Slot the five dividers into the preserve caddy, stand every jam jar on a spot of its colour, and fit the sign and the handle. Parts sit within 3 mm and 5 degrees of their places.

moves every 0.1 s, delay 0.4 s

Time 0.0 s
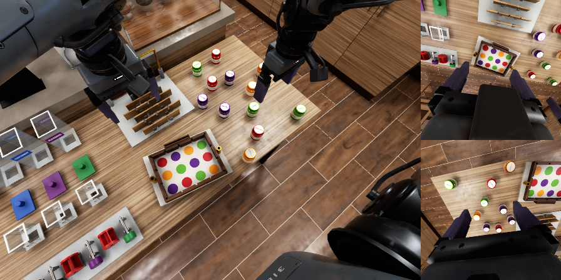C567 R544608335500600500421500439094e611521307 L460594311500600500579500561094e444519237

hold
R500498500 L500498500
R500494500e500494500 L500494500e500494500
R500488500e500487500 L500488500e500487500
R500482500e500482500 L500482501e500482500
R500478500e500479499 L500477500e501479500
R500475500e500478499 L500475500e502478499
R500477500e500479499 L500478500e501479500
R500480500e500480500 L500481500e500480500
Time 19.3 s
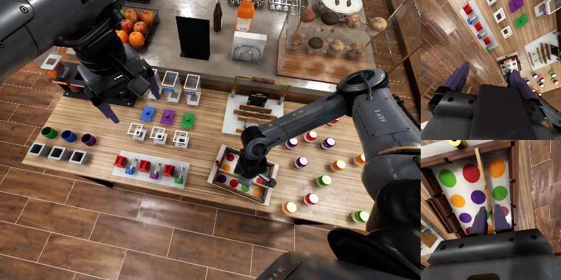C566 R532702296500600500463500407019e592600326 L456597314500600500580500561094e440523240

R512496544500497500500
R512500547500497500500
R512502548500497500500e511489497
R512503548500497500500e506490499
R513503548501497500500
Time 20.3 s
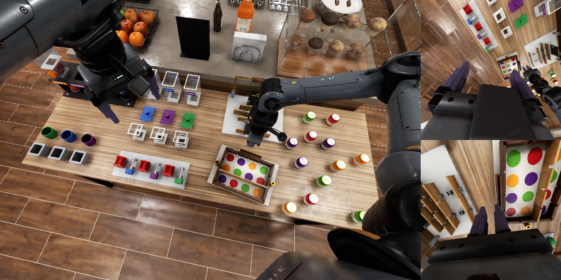C566 R545686331500600500471500404019e608581320 L459592312500600500580500560094e442518238

R512505547501497500500
R511510541500497500500
R509513534501497500500
R506514521
R503513509
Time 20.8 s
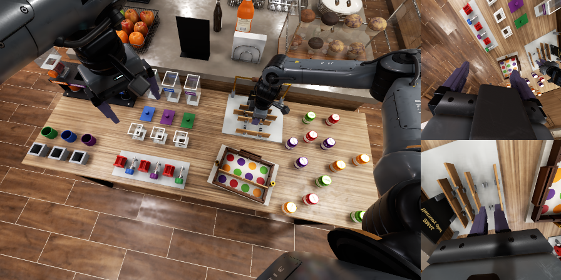C566 R549692361500600500478500403019e602586326 L456597314500600500580500561094e440523240

hold
R501502500
hold
hold
hold
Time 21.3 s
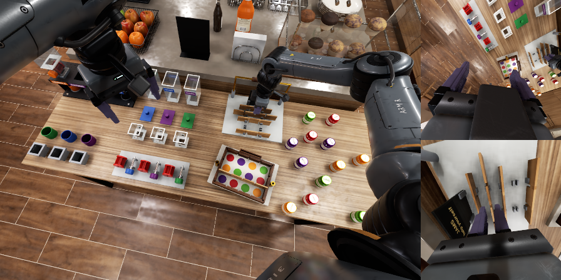C566 R556694373499600500481500402019e596585325 L459592311500600500580500560094e442518238

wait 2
R499506500
R499511499e492503503
R499515499499499500500
R500515501
R500514499
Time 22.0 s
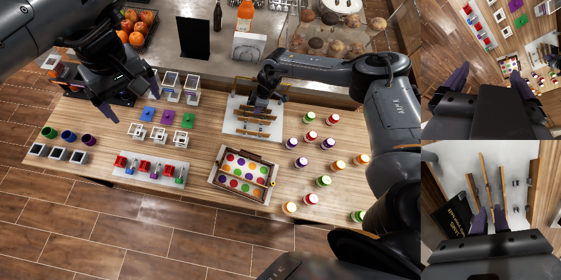C566 R556695373500600501480500402019e596585325 L459592312500600500580500560094e442518238

R500510499
R500505500
hold
R500500501
hold
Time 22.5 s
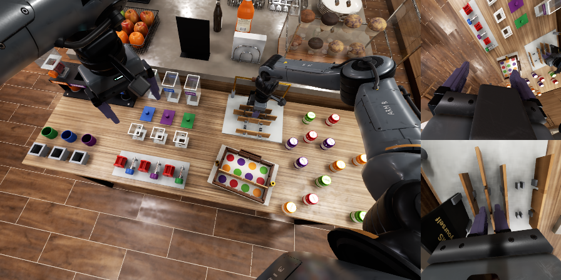C566 R556702373500600499481499402019e592589325 L459592311500600500580500560094e442518238

R500500500500500500481
hold
hold
hold
hold
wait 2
